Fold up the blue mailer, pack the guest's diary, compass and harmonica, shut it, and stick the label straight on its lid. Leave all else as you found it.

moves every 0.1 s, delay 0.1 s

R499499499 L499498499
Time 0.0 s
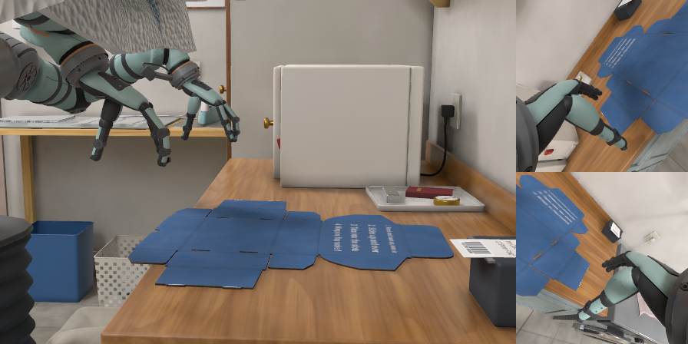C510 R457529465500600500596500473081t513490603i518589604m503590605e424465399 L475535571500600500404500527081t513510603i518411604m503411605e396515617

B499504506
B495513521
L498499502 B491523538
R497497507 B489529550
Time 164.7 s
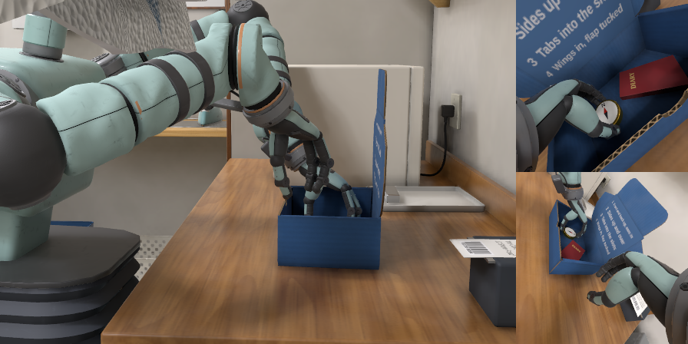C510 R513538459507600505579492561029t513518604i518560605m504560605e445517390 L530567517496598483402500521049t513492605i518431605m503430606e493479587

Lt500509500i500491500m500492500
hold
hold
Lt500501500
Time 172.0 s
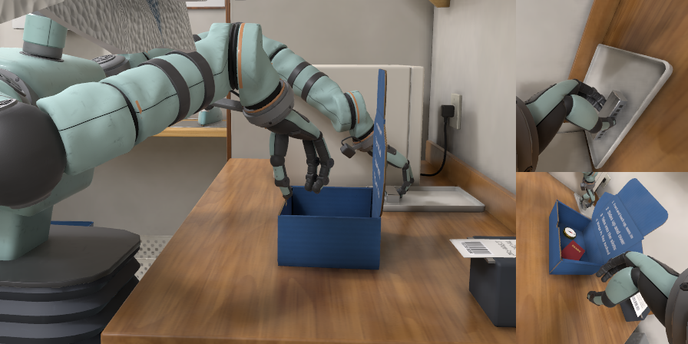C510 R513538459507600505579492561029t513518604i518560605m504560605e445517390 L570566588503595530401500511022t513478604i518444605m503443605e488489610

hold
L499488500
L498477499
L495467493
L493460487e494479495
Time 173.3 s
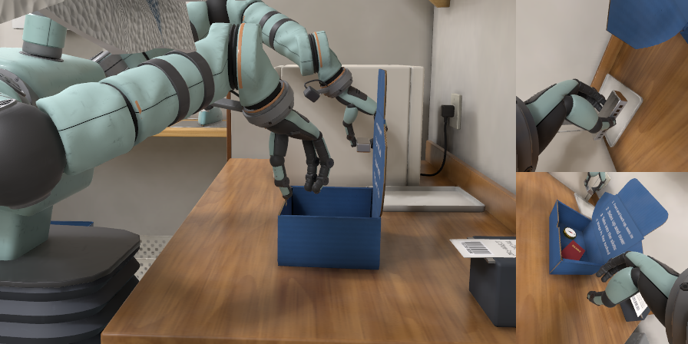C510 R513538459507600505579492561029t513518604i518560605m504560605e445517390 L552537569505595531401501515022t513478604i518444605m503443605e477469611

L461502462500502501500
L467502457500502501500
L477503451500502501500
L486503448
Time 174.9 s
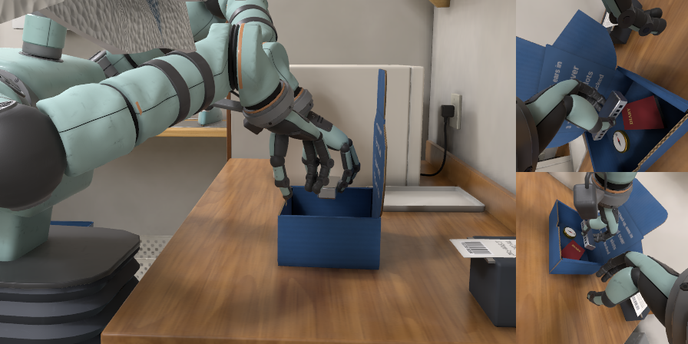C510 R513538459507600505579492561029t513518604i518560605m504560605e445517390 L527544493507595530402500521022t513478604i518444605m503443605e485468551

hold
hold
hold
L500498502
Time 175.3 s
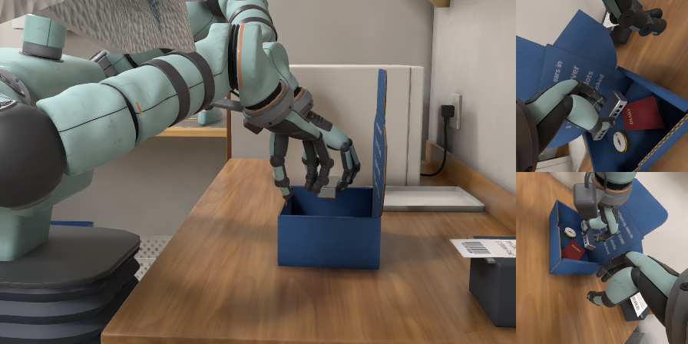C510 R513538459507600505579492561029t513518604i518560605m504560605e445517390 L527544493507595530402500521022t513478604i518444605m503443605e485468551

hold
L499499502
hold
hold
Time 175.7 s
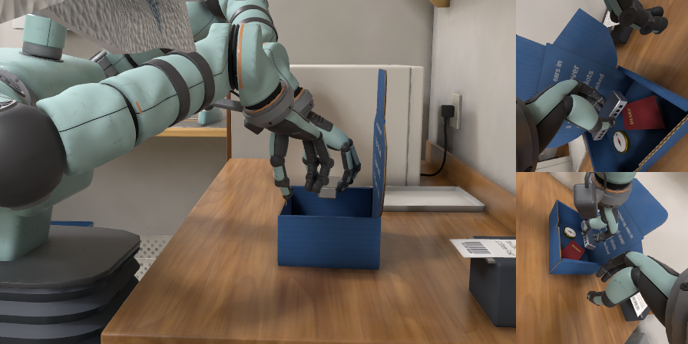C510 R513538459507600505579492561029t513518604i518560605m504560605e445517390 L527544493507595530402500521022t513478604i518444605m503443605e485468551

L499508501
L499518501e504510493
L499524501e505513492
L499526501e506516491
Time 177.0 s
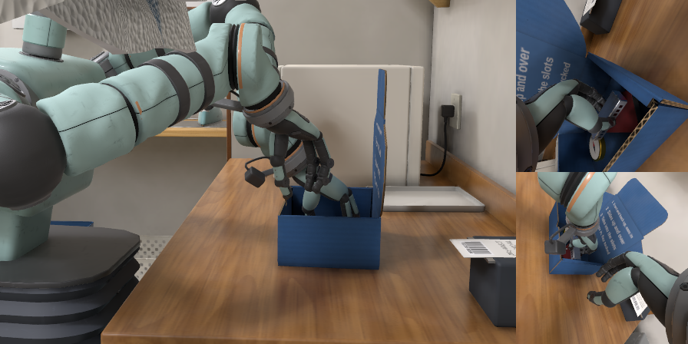C510 R513538459507600505579492561029t513518604i518560605m504560605e445517390 L527562493507595530402500521022t513478604i518444605m503444605e488477546

Lt500499500i501500500m500499500
Lt500501500i500499500
Lt500501500i500498500m500498500
Lt500502500i500498500m500498500
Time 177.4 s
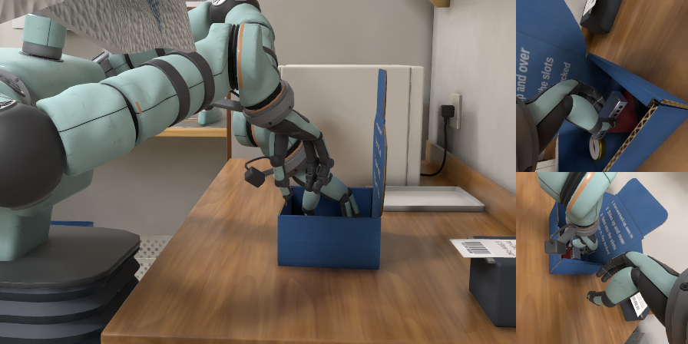C510 R513538459507600505579492561029t513518604i518560605m504560605e445517390 L527562493507595530402500521025t513480605i518443605m503442605e488477546

Lt500502500i500497500m500497500
Lt500508500i500492500m500492500
hold
Lt500505500
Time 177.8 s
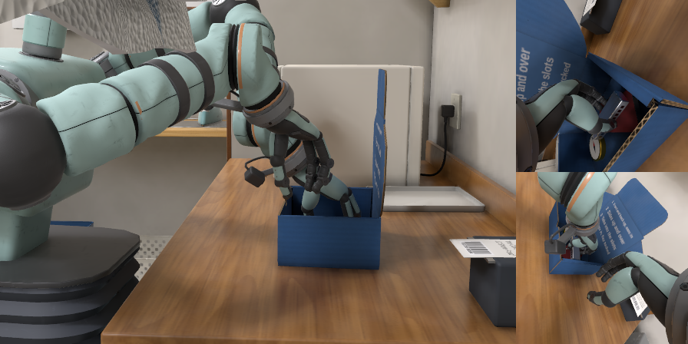C510 R513538459507600505579492561029t513518604i518560605m504560605e445517390 L527562493507595530402500521032t513483605i518438606m503438605e488477546

hold
hold
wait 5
L499494501
L499486501
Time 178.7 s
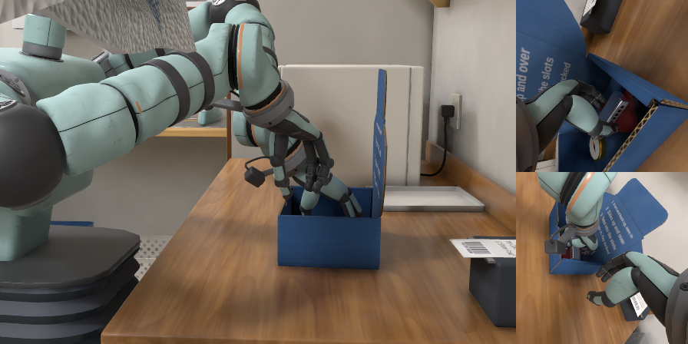C510 R513538459507600505579492561029t513518604i518560605m504560605e445517390 L527562493507595530402500521042t513488605i518433605m503433605e488477546

L499481501
L499479501
L499483502
hold
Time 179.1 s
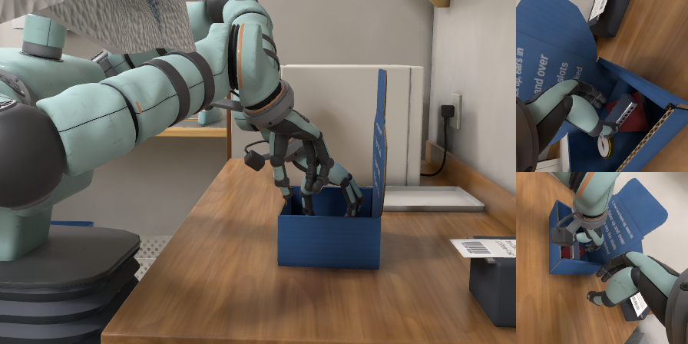C510 R513538459507600505579492561029t513518604i518560605m504560605e445517390 L527555493507595530402500521042t513488605i518433605m503433605e487473548

L499497501
hold
hold
R498496501 L499495501
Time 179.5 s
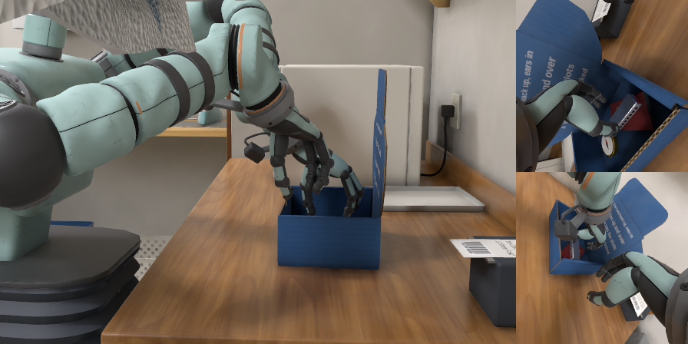C510 R513538459507600505579492561029t513518604i518560605m504560605e445517390 L527554493507595530402500521042t513488605i518433605m503433605e487472548

R498489501500500499500e497488500 L499489501e500497501
R498481501e495477501 L498482501e499492502
R497475502e495473503 L497475502500500499500e498487503
R497473502e497472504 L497473502e497486503
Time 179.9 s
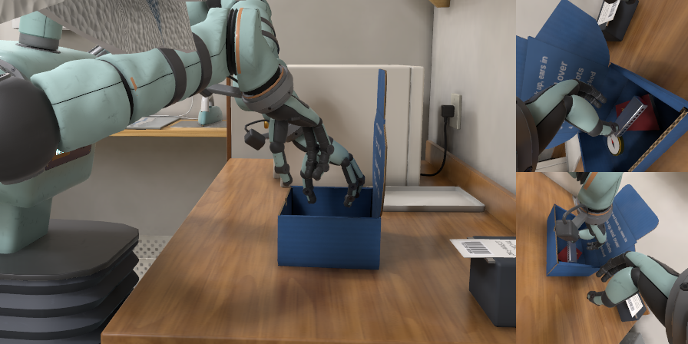C510 R513533459507600505579491561029t513518604i518560605m504560605e443511390 L527548493507595530402501521042t513488605i518433605m503433605e486469549

R499474501e497475504 L499475501e497487503
R500477501e497478504 L500478501e498488502
R501479501e497477504 L501478501e497487502
R500478501e497477503 L500479501e497487502
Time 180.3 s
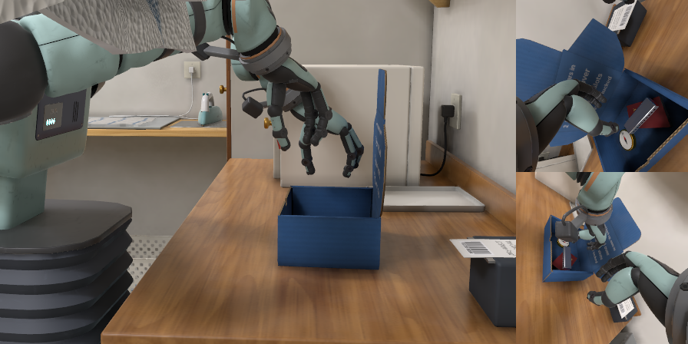C510 R513521459507600505579491561029t513518604i518560605m504560605e442499391 L527537493507595530402501521042t513488605i518433605m503433605e484462551

R499480501e498480503 L499481501e498488501
R499480501e498480503 L499480501e498489502
R499481501e498481503 L499481501e499490502
R500482502e498481503 L499483502e500492502
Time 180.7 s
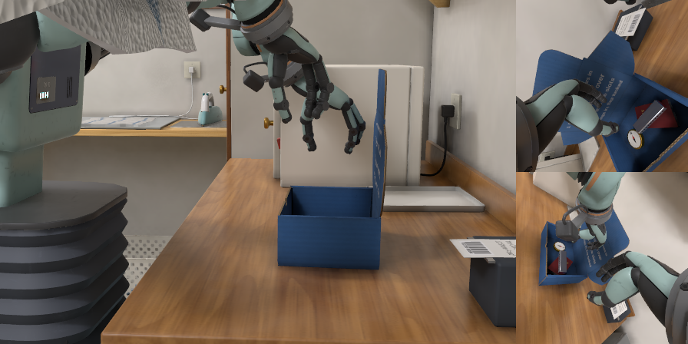C510 R513513459507600505579491561029t513518604i518560605m504560605e440488392 L527528493507595530402501521042t513488605i518433605m503433605e483455551

R500486501e498482503 L500486501500500501500e500493501
R500492501e499488502 L500492501e502500501
R500497501500500500500 L499498501e503506501
hold
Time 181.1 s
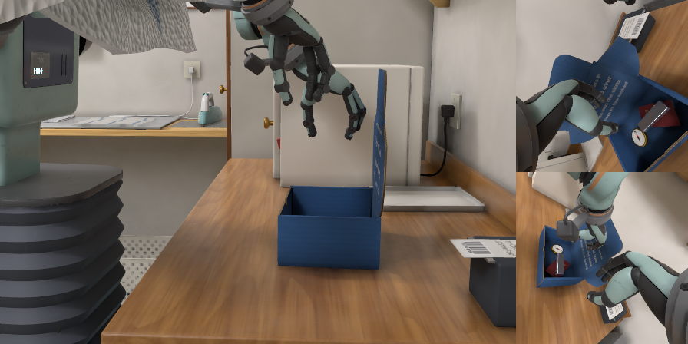C510 R513508459507600505579491561029t513518604i518560605m504560605e439481393 L527523493506595530402500521042t513488605i518433605m503433605e483452552

hold
hold
hold
L498500516498501497500
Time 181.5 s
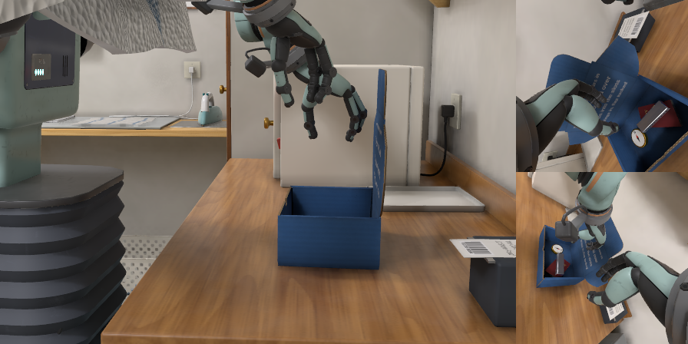C510 R513509459507600506579491561029t513518604i518560605m504560605e439481393 L527524493506595530402500521042t513488605i518433605m503433605e483453552

L498504531496502494500
L498506542494503493500
R500497504500501500500 L499508549493503492500
R504493509500506499500 L498509551493502491500
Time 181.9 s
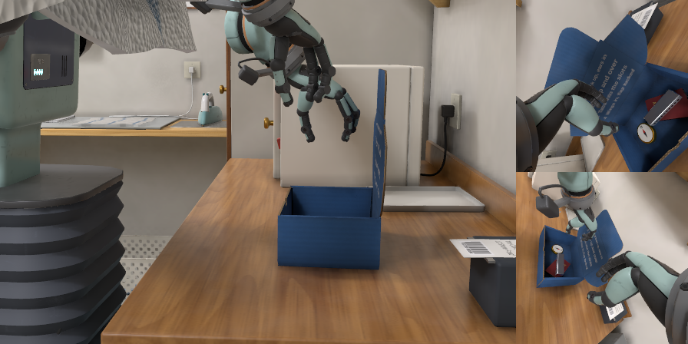C510 R513508459507600506579491561029t513518604i518560605m504560605e439481393 L527526504515596525403509524042t513488605i518433605m503433605e485451565

R508488515500512497500 L497509550493502491500
R511486519501515496500 L498509549493503491500
R512485520501517496500 L499509549493503491500
R512485521501517496500 L505506546492503489500e490514551
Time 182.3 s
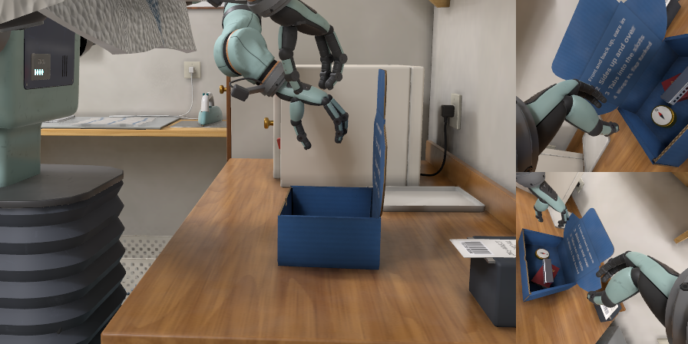C510 R518504465512599505588487545029t513518604i518560605m504560605e444479396 L527531529531595511407527526042t513488605i518433605m503433605e485453589

R513484521501517496500 L513501541491504487500e487515546
R513484521501517496500 L520495530490505486500
R512485521501517496500 L527491521489505485500
R512485520501517496500 L531489515489504485500
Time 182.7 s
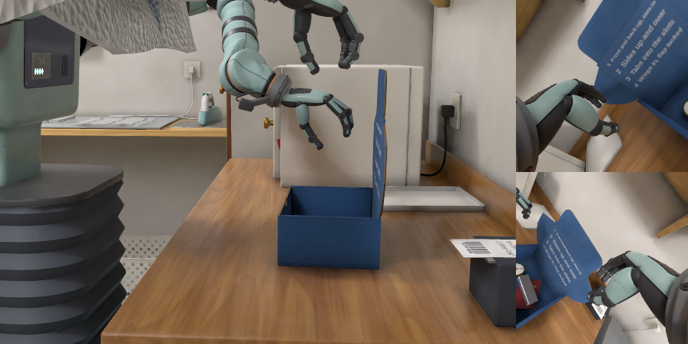C510 R524498474518598502596481520029t513518604i518560605m504560605e454474405 L535531544549587495416548526042t513488605i518433605m503433605e480460609

R514485519501517496500 L533489511489504485500e496516512
R517487521501516496500 L534491505491503485500
R520489522501515496500 L535494499493501486500
R524496520500511497500 L532497494495499488500
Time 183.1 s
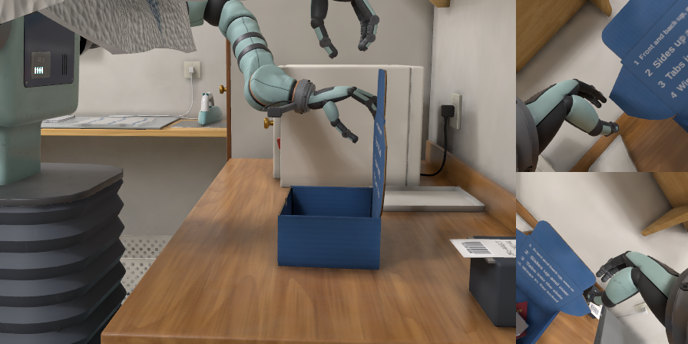C510 R532492484524597498597476495029t513518604i518560605m504560605e463469418 L550528548565573480430568521042t513488605i518433605m503433605e478467616

R526501516500505498500 L526499492497498490500e511518484
R524504512 L514498493e508510487
R520504508 L503497496e503503495
R510501504 L498497498500500499500e502502497
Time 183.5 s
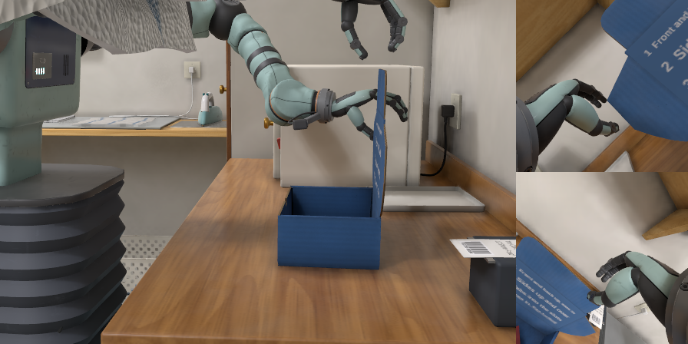C510 R544493491525597496596474488029t513518604i518560605m504560605e470469431 L560528546573565479438576518042t513488605i518433605m503433605e481475611

Le502502497
R498499499
hold
hold
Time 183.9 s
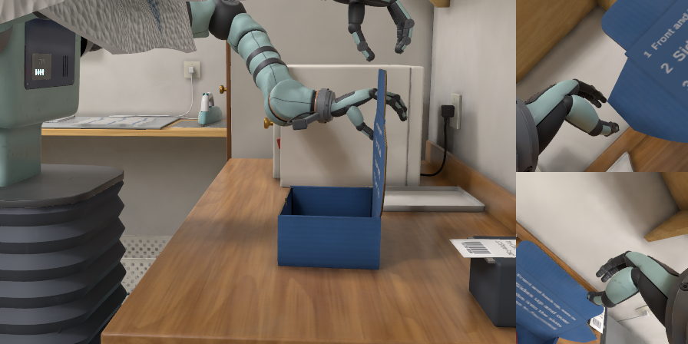C510 R546494491526597496596474488029t513518604i518560605m504560605e471470433 L560528546574564479438577517042t513488605i518433605m503433605e481475611

R499498499500501500500
L499498498
hold
hold
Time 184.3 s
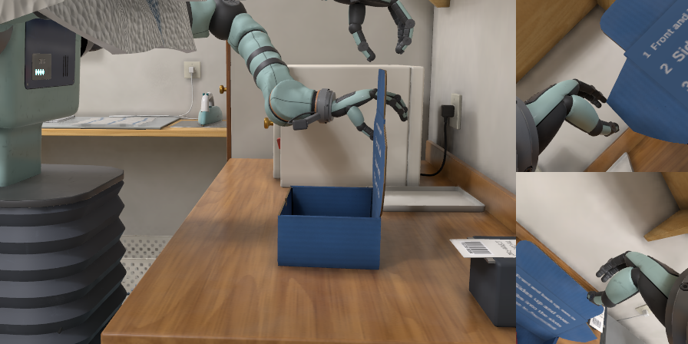C510 R546494491526597496596474487029t513518604i518560605m504560605e471470433 L560528545574564479438577518042t513488605i518433605m503433605e482475611

hold
L499498499e498510504
L499498498e494526511
Le490536515
Le488540514
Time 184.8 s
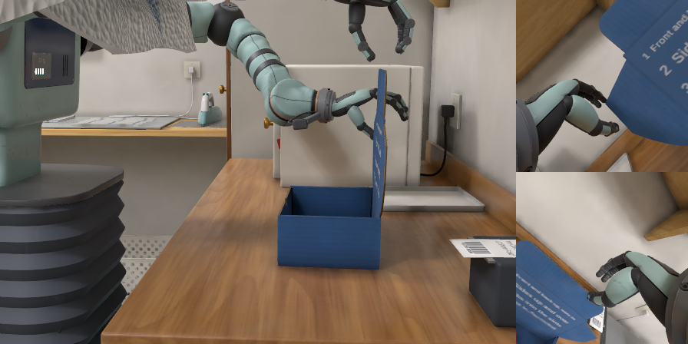C510 R546494491526597496596474487029t513518604i518560605m504560605e471470433 L560527544573564479438576518042t513488605i518433605m503433605e480480613

Le487542510
Le486543506
Le485543502
Le485544497
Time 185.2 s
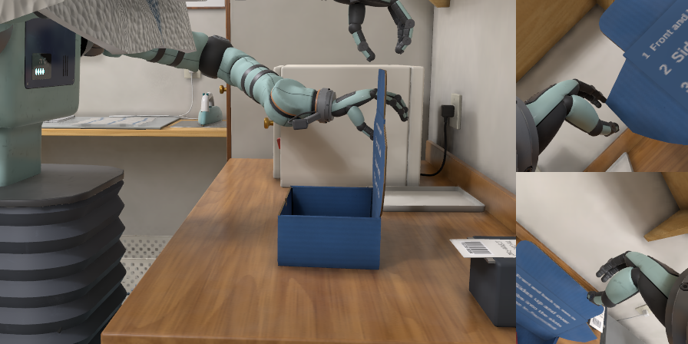C510 R546494491526597496596474487029t513518604i518560605m504560605e471470433 L560528545573565479438576518042t513488605i518433605m503433605e474498618

Le484544493
Le483544488
Le483542483
L499497500e483540479
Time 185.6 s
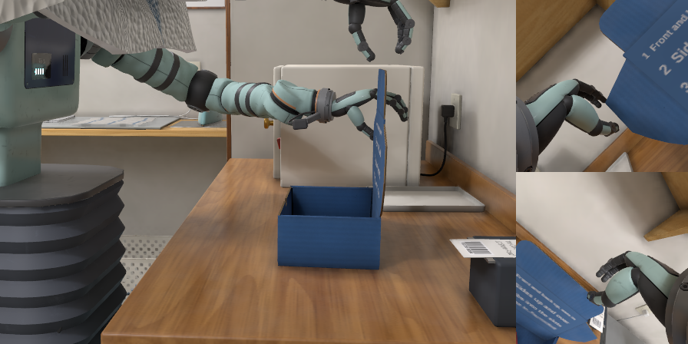C510 R546494491526597496596474487029t513518604i518560605m504560605e471470433 L560528545573565479438576518042t513488605i518433605m503433605e467517616

Le484538475
Le485535471
Le485532468
Le489523473
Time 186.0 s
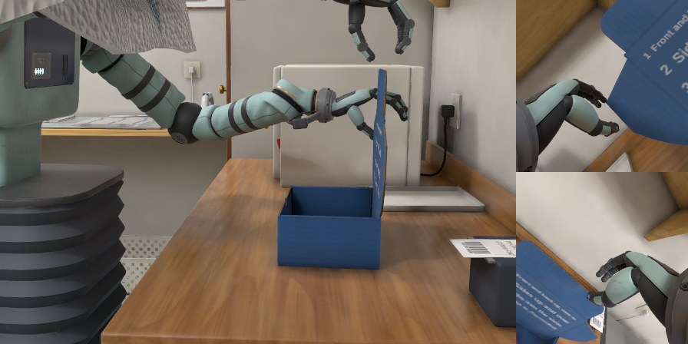C510 R546494491526597496596474487029t513518604i518560605m504560605e471470433 L560527545573565478438576517042t513488605i518433605m503433605e459533606

hold
L499498500
hold
hold
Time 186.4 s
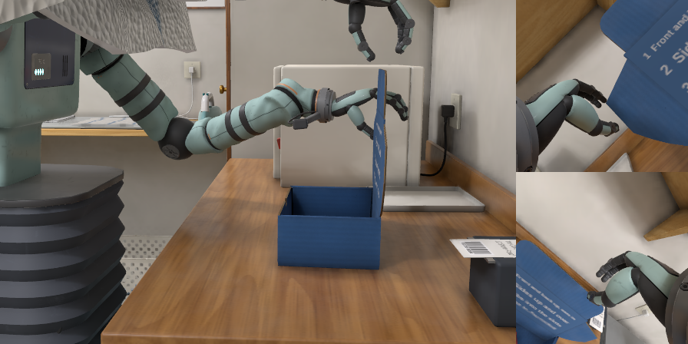C510 R546494491526597496596474487029t513518604i518560605m504560605e471470433 L560527545573564479438576518042t513488605i518433605m503433605e456539600

R498508500500500495500 L498498499
R497516499499500490500 L498498498
R496518499498500489500
R496518499499500490500
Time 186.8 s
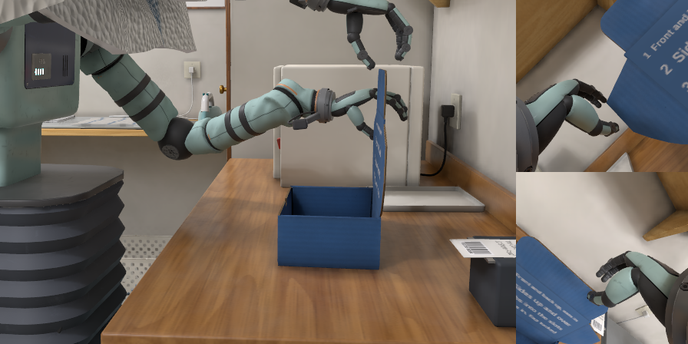C510 R546498491533594495593467487029t513518604i518560605m504560605e471473432 L560528545574564479438577517042t513488605i518433605m503433605e456539600

R498510500500500494500
R499502500
R498499500
hold
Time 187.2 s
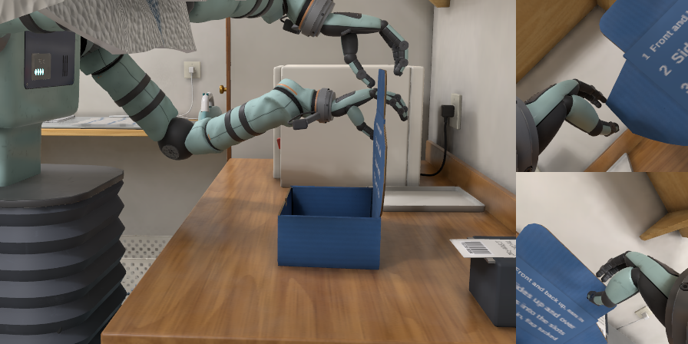C510 R545503491542591495590458488029t513518604i518560605m504560605e471478430 L560527545574564479438577518042t513488605i518433605m503433605e456539600

hold
hold
Rt500504500i499496500m500496500
hold
Ri500496500m500496500
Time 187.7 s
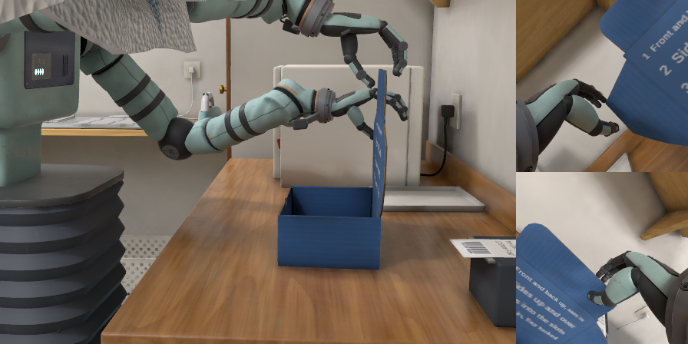C510 R545503491542591494590458488026t513520604i518558605m504559605e471478430 L560527545574564479438577518042t513488605i518433605m503433605e456539600

Rt500503500i500495500m500496500
Rm500496500
Rt500502500i500495500m500496500
Rt500503500i500495500m500496500
